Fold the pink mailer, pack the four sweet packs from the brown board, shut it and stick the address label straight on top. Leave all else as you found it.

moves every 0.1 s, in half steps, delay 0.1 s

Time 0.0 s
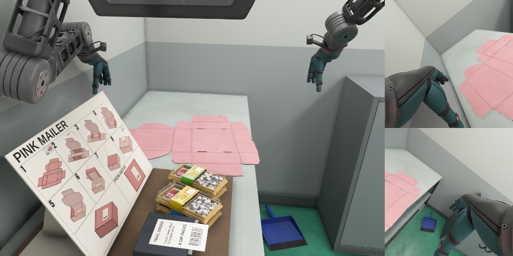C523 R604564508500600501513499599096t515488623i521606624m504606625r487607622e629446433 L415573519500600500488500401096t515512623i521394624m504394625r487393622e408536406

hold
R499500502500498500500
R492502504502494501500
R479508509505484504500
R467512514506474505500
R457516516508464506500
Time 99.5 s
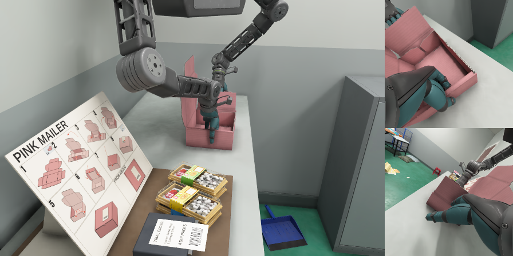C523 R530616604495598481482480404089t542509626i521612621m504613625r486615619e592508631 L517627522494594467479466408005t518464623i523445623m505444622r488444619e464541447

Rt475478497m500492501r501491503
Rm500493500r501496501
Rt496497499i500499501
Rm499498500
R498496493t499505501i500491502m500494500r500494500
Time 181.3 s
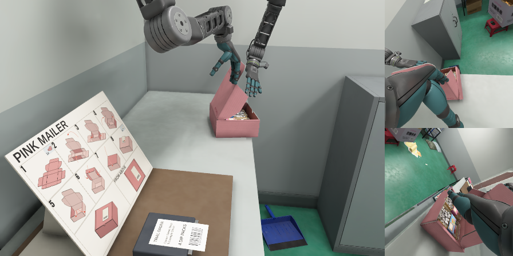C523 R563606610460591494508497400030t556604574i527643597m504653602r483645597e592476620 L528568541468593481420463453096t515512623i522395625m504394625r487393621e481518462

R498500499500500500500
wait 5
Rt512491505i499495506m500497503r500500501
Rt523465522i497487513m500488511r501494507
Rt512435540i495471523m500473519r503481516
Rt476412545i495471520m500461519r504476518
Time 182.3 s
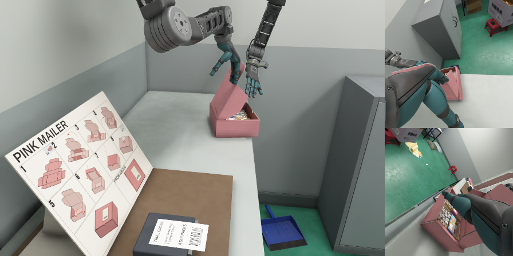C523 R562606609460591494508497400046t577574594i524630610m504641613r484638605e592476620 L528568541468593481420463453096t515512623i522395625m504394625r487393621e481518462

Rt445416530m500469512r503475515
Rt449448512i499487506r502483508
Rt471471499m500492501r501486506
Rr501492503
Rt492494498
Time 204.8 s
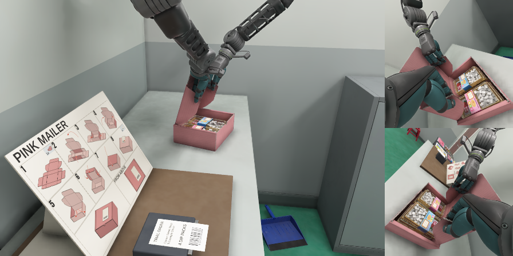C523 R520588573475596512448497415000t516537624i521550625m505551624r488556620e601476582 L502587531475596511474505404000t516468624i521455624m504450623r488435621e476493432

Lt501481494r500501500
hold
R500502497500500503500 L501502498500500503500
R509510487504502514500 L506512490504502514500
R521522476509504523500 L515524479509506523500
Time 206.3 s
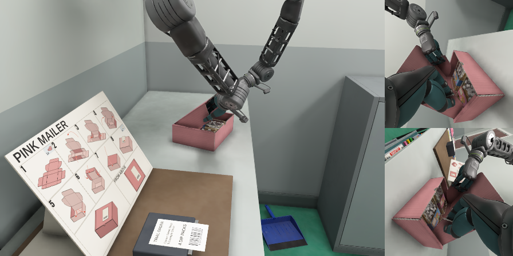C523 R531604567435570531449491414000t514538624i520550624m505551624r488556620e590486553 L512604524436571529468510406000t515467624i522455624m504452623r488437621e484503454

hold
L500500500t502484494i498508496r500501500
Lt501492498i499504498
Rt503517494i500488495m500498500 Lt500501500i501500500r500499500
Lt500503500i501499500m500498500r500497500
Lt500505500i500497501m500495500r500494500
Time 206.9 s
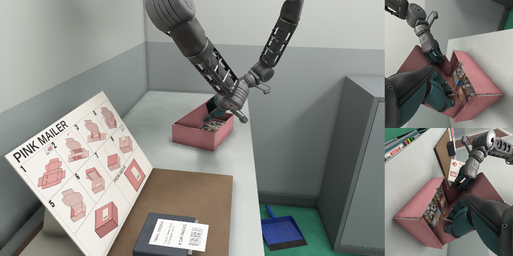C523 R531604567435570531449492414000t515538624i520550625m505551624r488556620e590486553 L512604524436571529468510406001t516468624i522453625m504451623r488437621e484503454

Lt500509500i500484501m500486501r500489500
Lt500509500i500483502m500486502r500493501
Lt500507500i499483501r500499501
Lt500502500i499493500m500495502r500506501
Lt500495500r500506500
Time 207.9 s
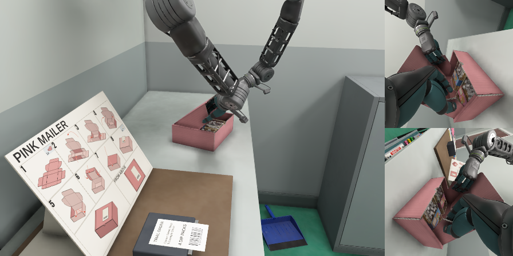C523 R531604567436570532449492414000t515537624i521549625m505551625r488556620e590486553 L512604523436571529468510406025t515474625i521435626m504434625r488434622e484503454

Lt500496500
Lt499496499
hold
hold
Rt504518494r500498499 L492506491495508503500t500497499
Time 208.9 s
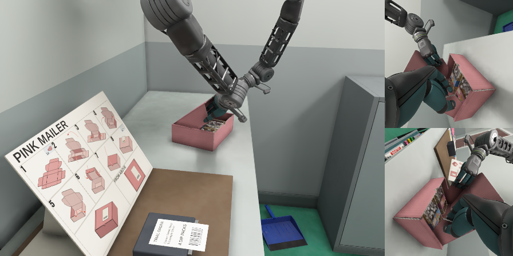C523 R531604567436570532449492414000t515537624i521550625m505551624r488554620e590486553 L515601519436571530460504408022t515471624i521435626m504434625r488434622e482500447

Rt505518493m499500500r500501500 L534472482499502502500
L528470479
L497478448
L468482420498500499500t500506500i500495500m500495500r500495500e468474433
L458478425491504492500t500517500i500483500m500483500r500484500e458464420
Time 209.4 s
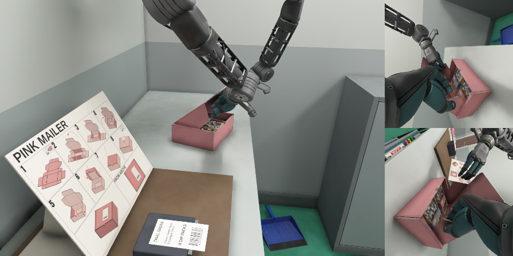C523 R531604567436570532449492414000t515537624i521550625m504552624r488555620e590486553 L516595507437571530459502409024t515473625i521434626m504433625r488433622e481495437

L468468454485506484500t500528500i500472500m500477501r500475500
L474460481481508479500t501532499i500467499m500469501r500471502
L478456492477510475500t501524498i500476498m500474499r500475500
L480456499475510474500t500515498m500483499r500485499
L480456502477508475500i500497499r500493498e485456459
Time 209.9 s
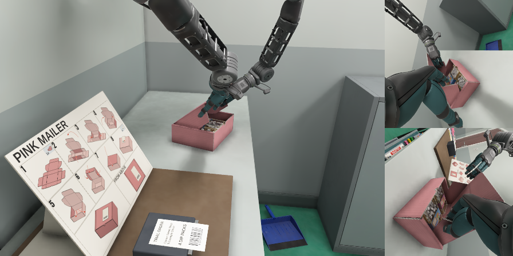C523 R531604567436570532449492414000t515537624i521550625m504552624r488555620e590486553 L510585500454587519452494413096t515510624i521397625m504396626r487396623e473482419

L480458502480508478500r500497499e473472470
L480462502481508479500e450492481
L483462501480508478500e426510492
L480462502477510475500e409520502
Ri499487494 L481460497474510472500
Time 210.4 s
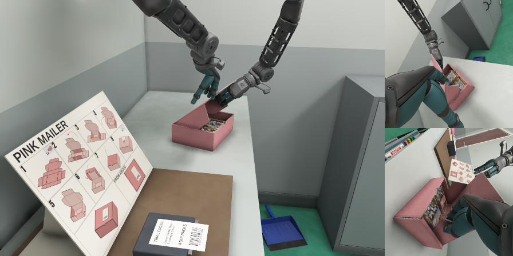C523 R531604567436570532449492414000t515537624i521550625m504552624r488555620e590486552 L506575500475597504443489418096t515512623i521395625m504394626r487393622e458480415

L483458496472510471500
L488464508474514478500
Ri496489494m501497498 L505480538481522492500
R503504500 L524494565486526504500
L529498577489528509500
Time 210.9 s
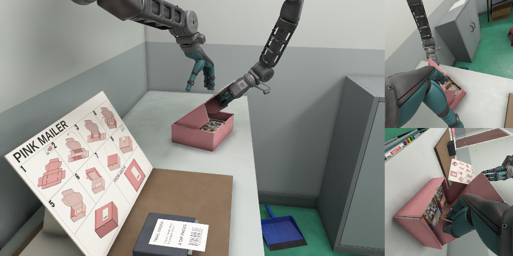C523 R531605567436570532449492414000t515537624i520550624m504551624r488555620e590486552 L506567507486598488429482432096t515512623i521395625m504394626r487393622e448491424

L529500577491530511500
L529500580492528509500
L534502581494526510500
L535502585494526510500
L538502585494526510500
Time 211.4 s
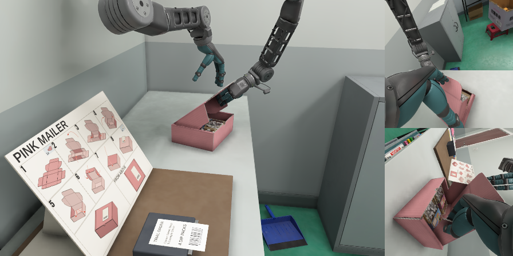C523 R531605567436570532449492414000t515537624i518550624m504551624r488555620e590486553 L514567528473595486416470454096t515512623i521395625m504394626r487393622e461507449

L537502586495526512500
L531502571497522510500
L518502541498512506500
hold
hold
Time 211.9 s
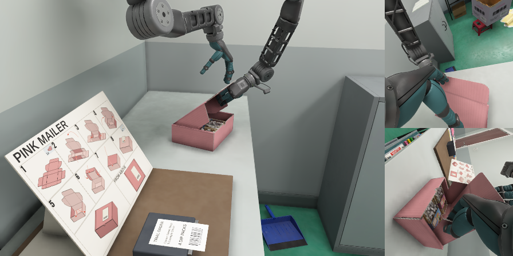C523 R531605567436570532449492414000t515537624i518550624m504551624r488555620e590486553 L520568543464593488413462468096t515512623i521395625m504394626r487393622e469511468

hold
Li500498499
hold
hold
L498502499
Rt506517494i501487494 Li500497499
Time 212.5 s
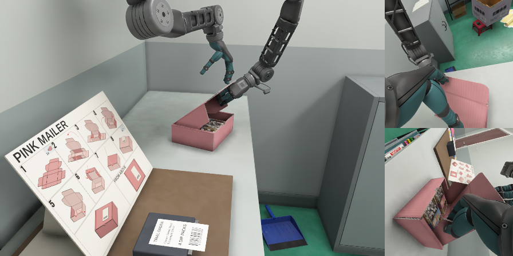C523 R531605567436570531449492414000t515537624i518550624m504551624r488555620e590486553 L520568542465593488413463468096t515512623i521397625m504394626r487393622e468511467

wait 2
Rt504511497i502491496m500498499
Rt501502500i501499500m500499500 Li500497499
Rt500498500i500502500m500502500r500502500
Rt500497500i499504500m500504500r500504500
Rt501493499i499510500m500510500r500509501 Li500498499
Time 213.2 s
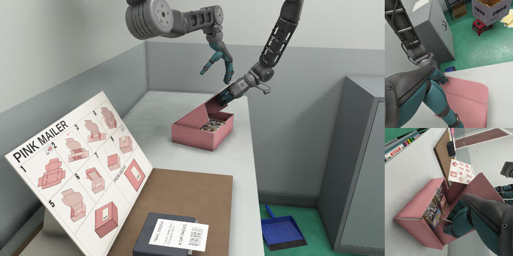C523 R532605567436570531449492414002t514535625i518551624m504552624r488556620e590486553 L520568542465593488413462468096t515512623i521394624m504394626r487393622e468511467

Rt502491499i501513501m500512501r500509501
Rt502492499i502511501
Rt502495500m500505501r499503501 Li500498500
Rt500501501i502503501m500502501
Li501497499
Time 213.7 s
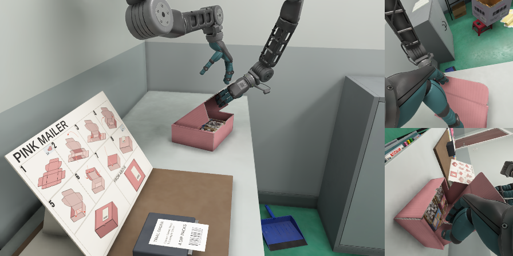C523 R531605567436571531449491414025t515524624i520565625m504565625r488566621e590486553 L520568542465593488413463468096t515512623i521395625m504394626r487393622e468511467

Ri501501500
Rt500502500
hold
L501500498
hold
R502502501501500498500
R506506505505496497500 L500500500
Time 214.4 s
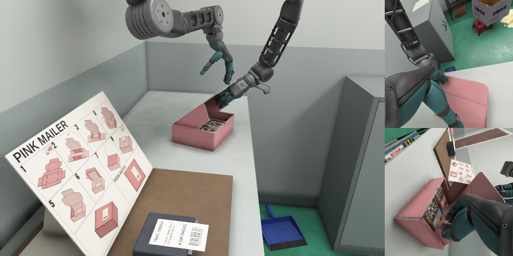C523 R532605567437571531449492414023t515528625i521566625m504565625r487566621e590486553 L520568542465593488413463468096t515512623i521394624m504394626r487393622e468511467

R510510506508494496500
R512512508511492496500
R514506502508494496500 Li500501500
R524490494
R533476486501500498500
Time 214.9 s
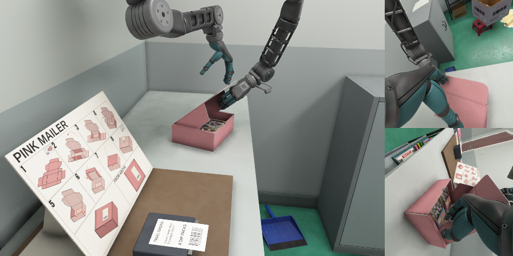C523 R536606568437571532453499411023t515528625i521566625m504565625r487566621e591485554 L520568542465593488413463468096t515512623i521395624m504394626r487393622e468511467

R537472481 Li500499500
R534472482
R534472482
R530474486
R518486491
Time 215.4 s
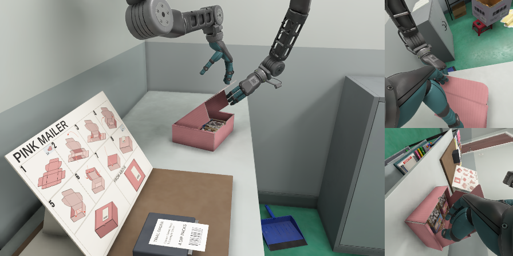C523 R545599563438571533453500412023t515528625i521566625m504565625r487566621e597477550 L520568542465593488413463468096t515512623i521394624m504394626r487393622e468511467

hold
hold
hold
R521500537
R540500571
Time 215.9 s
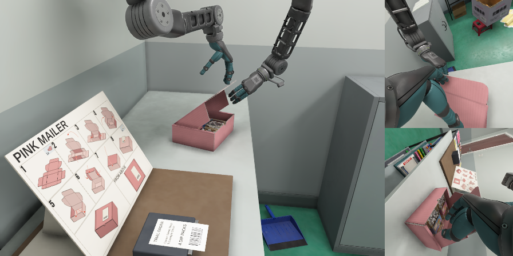C523 R547598565437571533453500412023t515528625i521566625m504565625r487566621e597476551 L520568542465593488413462468096t515512623i521394624m504394626r487393622e468511467

R545504577494500495500
R536510557487504491500
R526518538479508488500
R522524524473510485500
R519528518472510484500
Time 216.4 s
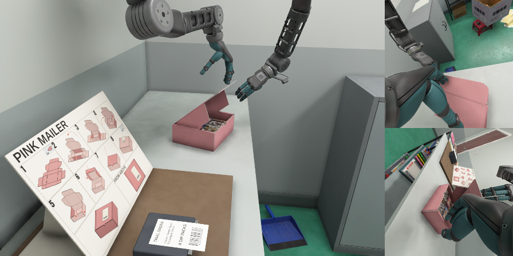C523 R556602579445580525449491415023t515528625i521566625m504565625r487566621e598479564 L520568542465593488413463468096t515512623i521394624m504394626r487393622e468511467

R519528518471510481500e489524535
R520528517471510481500e486524535
R520530517470510483500
R520528520470510483500
R517528520471510481500
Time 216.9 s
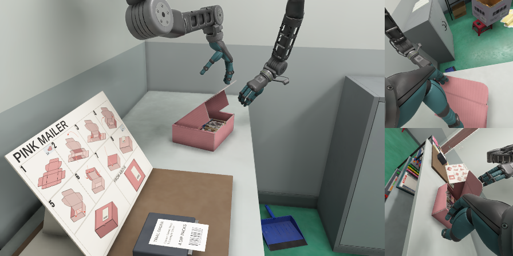C523 R562610583460592506438478424023t515528625i521566625m504565625r487566621e594486574 L520568542465593488413463468096t515512623i521394624m504394626r487393622e468511467

R519530518471510481500
R519530518470510483500
R519530518470510483500
R519528518473510482500
R511516512483506489500
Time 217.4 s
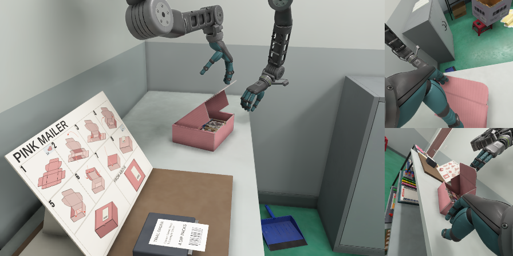C523 R567618587475595484427470438023t515528625i521566625m504565625r487566621e581497586 L520568542465593488413463468096t515512623i521394624m504394626r487393622e468511467

hold
hold
hold
hold
Rt515506500i501511501m500506502r500501500
Rt539524492i503539497m499528505r499513503
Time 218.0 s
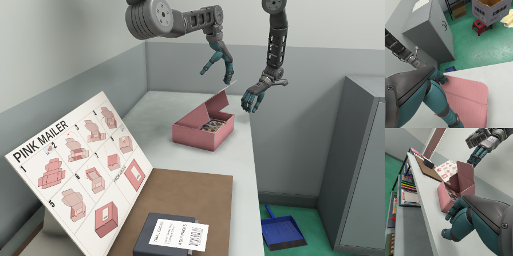C523 R568618587476595482426470439023t516528625i521566625m504565626r487566621e580498587 L520568542465593488413463468096t515512623i521394624m504394626r487393622e468511467

Rt549542477i504561485m499561496r497542500
Rt536556461i505562473m500572481r497559490
Rt504557456i503537478m501559472r496562473
Rt491537470i501515487
Rt490516487i501506493m501511489r499519484
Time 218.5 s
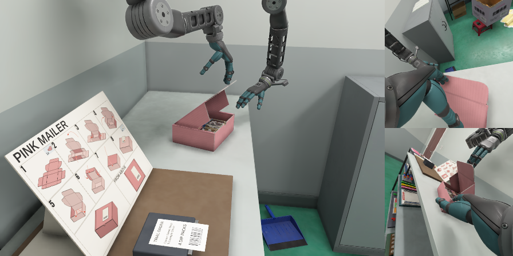C523 R568618587476595482426470439034t567594581i526638603m504648608r483634608e580498587 L520568542465593488413463468096t515512623i521394624m504394626r487393622e468511467

Rt492505498i500505495
R497504497m500501498
R477514483m500501499
R456526468
R446532459
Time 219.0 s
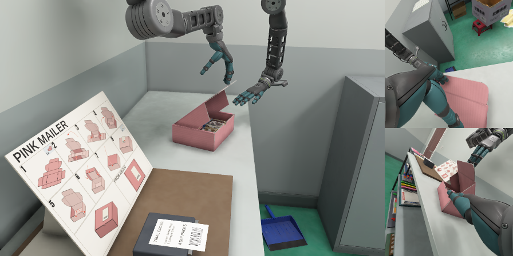C523 R565620585476595482426470439030t556604575i526644597m505654602r482644598e578499586 L520568542465593488413463468096t515512623i521394624m504394626r487393622e468511467

R450532463t500500499
R470530477
R488528492 L504506498
L527530486500502500500
R500506500i500499501r500499501 L549558473500504500500
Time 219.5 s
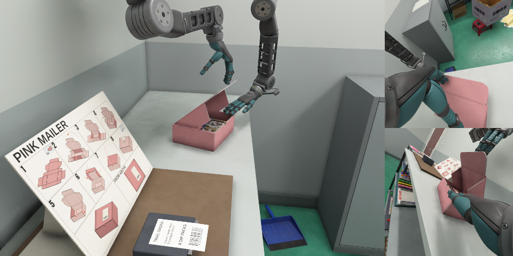C523 R556628579476595482426470439031t556604574i527644596m505654601r483646596e566506586 L521569542465593488413463468096t515512623i521394624m504394626r487393622e469511467

Ri500499501 L551566470
Ri500499500m499499501r500498502 L535562480
Rr500498503 L516562490
L501566496
Ri500499501m497499500r499497504 L482566503
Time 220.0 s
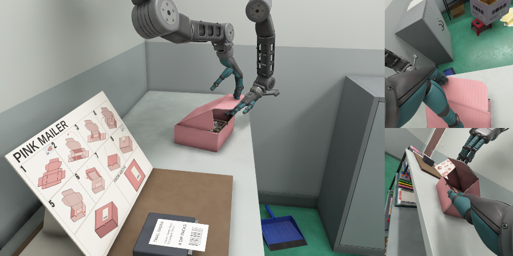C523 R556628578476595482427470439030t556604574i527643596m506654602r483647595e565506587 L530585537465593489412463469096t515512623i521394624m503397626r487393622e472510469

L471560509m502496499
Rm497499501r500496504 L466542516
Ri501499502m498498502 L471520512
Rm498498502r501496504 L503478497m499500500r499502501
Rm498499502r501496505 L529444485499500502500
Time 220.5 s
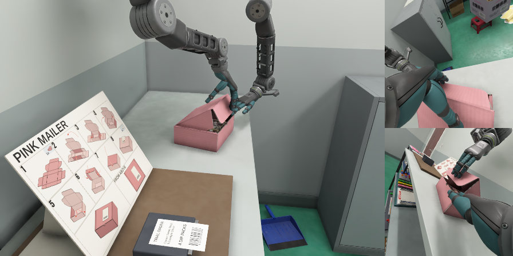C523 R556628579475595482427469439030t556604574i526643597m504653602r481646596e565506587 L525595539465593489412463470096t515512623i521394624m505393625r489391621e470511471

R504496501i502500501m498498503 L526438488
R504486501m499498502 L504454498r499503501
R516484500i502500500m499499501 L496476502r500501500
R526486506i500500499m500501499r501499501 Lm501501501
R524478536i499501499m501502498r500502498 Lr500499500
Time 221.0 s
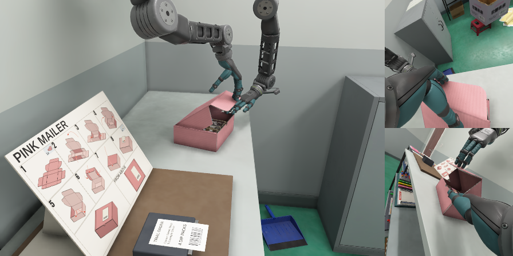C523 R558626579477595482426470439029t556604574i528643598m503652603r482642601e573503585 L529583537465593489412463470096t515512623i521394624m504393625r487394622e471510468

R514468570501498498500i499500499r500502497 Lr500499500
R475468576504492495500i499500500
R428474560506486492500m501500500r500501499 Lm500501500
R403478549509482492500r500501499e525476524
R402478551509482492500
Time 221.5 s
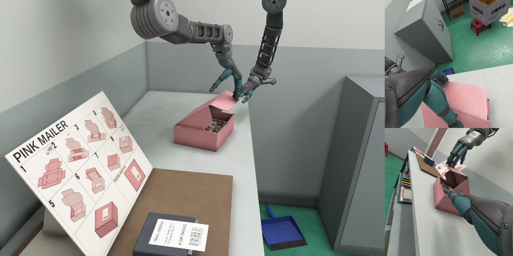C523 R551619595482597484430476433030t556604574i527644597m504653602r482645597e582495592 L529583537465593488412463470096t515512623i521394624m505394626r487393622e471510468

R402478551509482492500
R403480546509482492500 Lm499500500
R408484522509484492500
R411486493508488494500
R417490459507490495500
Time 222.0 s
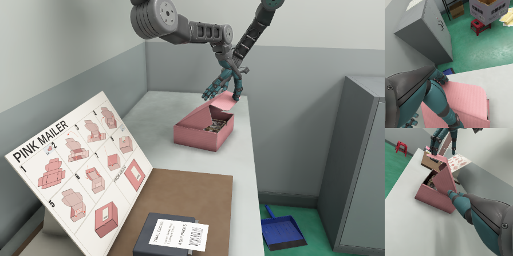C523 R526614605491599490440487421030t556604574i527643597m504653602r482645597e578494601 L529583537465593488412463470096t515512623i521394624m504394625r487393622e471510468

R420494437507492495500e488512492
R420496424507494495500e483518486
R420496421507494495500e478520486
R421496423507492495500e470524485
R421496423505492497500
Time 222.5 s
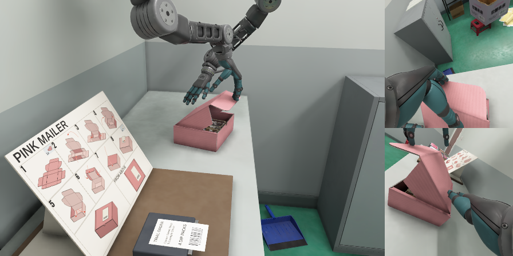C523 R505612587497600497445495416030t556604574i527643597m504653602r482645597e573499599 L529583537465593488412463470096t515512623i521394624m504394625r487393622e471511468

R421496423505494497500
R426496429505494497500 Lm500499499
R452496454504496498500
R485498484 Lm501499500
hold
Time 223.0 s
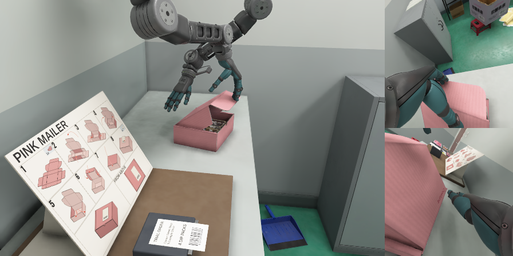C523 R488611571499600501450501414030t556604574i527643597m504653602r482645597e565505594 L529583537465593488412463470096t515512623i521394624m504393625r487393622e471511468

hold
hold
Lm500501500
hold
R503502500
hold
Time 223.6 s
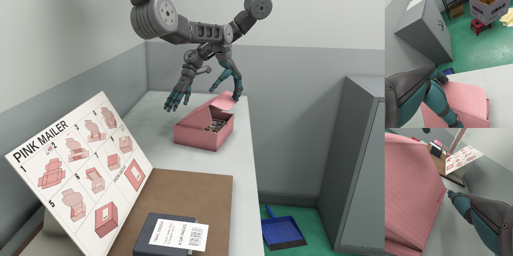C523 R488611571499600501450500414030t556604574i527643597m504653602r482645597e565505594 L529583537465593488412463470096t515512623i521394624m504393625r487393622e471511468

hold
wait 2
Rt510493505i499495506m500498503
Rt522468521i497484515m500488511r501494506
Rt514438539i496476521m500471520r502486513
Rt480414546i495469521m499464519r504472520 Lm499501501
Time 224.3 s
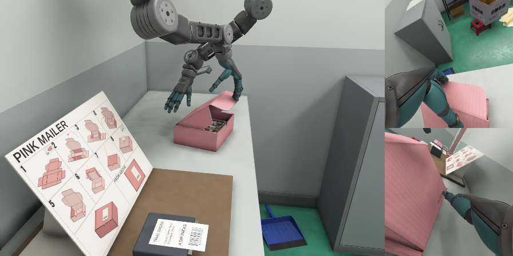C523 R489612571499600501450500414044t576576593i524629611m504641614r483639603e565505594 L529583537465593488412463470096t515512623i521394624m504394625r487393622e471511468

Rt442413531i497478513m500466512r504473517
Rt449440513i498485507m500480504r503478511
Rt464468499r501487505
Rt486488497i500498501
Rm500499500
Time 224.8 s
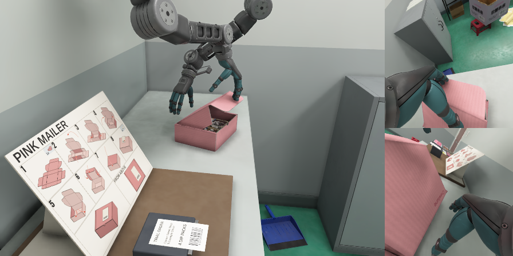C523 R489612571499600501450500414096t518489623i521606624m504607625r487607622e565505594 L529583537465593488412463470096t515512623i521394624m504394626r487393622e471511468

Lm500500499
R502504501t499500500
R513526500500502500500 L510504498500502500500
R524546502500506500500 L517508496500506500500
R531544497 L514506496
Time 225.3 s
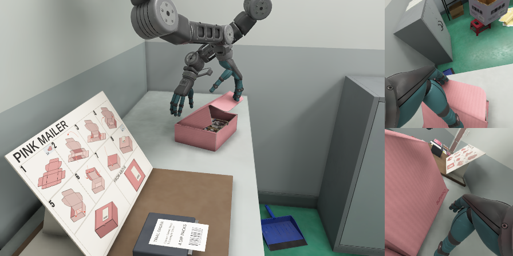C523 R491617572499600501448500415096t515487623i521606624m504606625r487607622e564505593 L531584537465593489412463472096t515512623i521394624m504395625r487393622e472511469

R525530495 L504506501m501499500
R512516495 L496520505
L489536507
L485544508
L482544509
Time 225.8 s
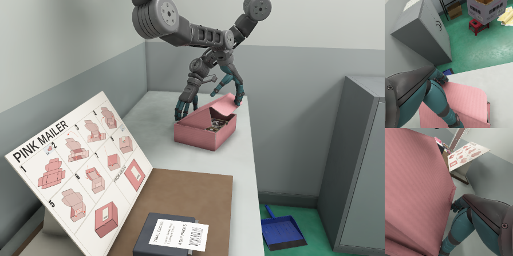C523 R494621571499600501447500415096t514487623i521605624m504606625r487607622e564506591 L530591538465593489411463472096t515512623i521394624m505394625r488392621e472511471

L478542510
Rt502501500 L473538514
L469530515501500498500m499500500r498504501
Rt503500500 L469524515502500494500
L478526510r497506502
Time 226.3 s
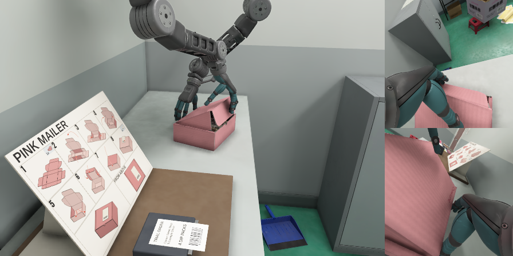C523 R494621571499600501448500415096t513490623i521605624m504606625r487607622e563506592 L524599541467594491410466473096t515512623i521394624m504394625r489390620e468512475

Rt504498500 L489534504r497506502
Rt504498500i501501500 L498538499r497507502
L497536500r497507502
Rt505499499i501501499 L496522502r497507502
Rt505499500 L496510502r497507502
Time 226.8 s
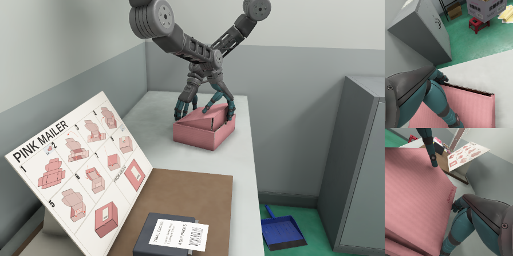C523 R494621571499600501448500415096t513488623i521605624m504606625r487607622e563506592 L524607541468594491410467473096t515512623i521394624m504394625r488392621e469512478

Ri501502499
Rt507497499i501504499
Rt506498499 Lr497507502
Lm501499501r497507503
Rt505498499
hold
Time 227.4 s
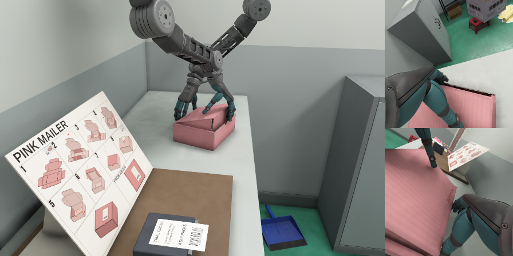C523 R494621571499600501448500415096t515489623i521606624m504606625r487607622e563506592 L524607541468594491409467473096t515512623i521394624m504395626r488393622e469512478

Ri502501499
Lr497506502
hold
Ri501500500 Lm500498499
Rt503498499i501498501
Rt504499499i501496502
Rt503500499i501496501
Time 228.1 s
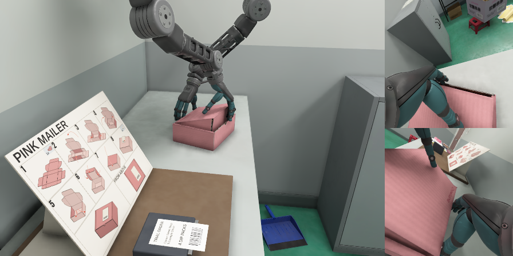C523 R494621571499600501448500415096t515489622i521603624m504606625r487607622e563506592 L524607541468594491409467473096t515512623i521394624m504394625r487393622e469512478

Rt499502500 Lm500498500r497506501
Rt503502500i502496501
Rt500503501i502496501 Lm500499500
Rt505502501i502495501
Rt504503501i502495502
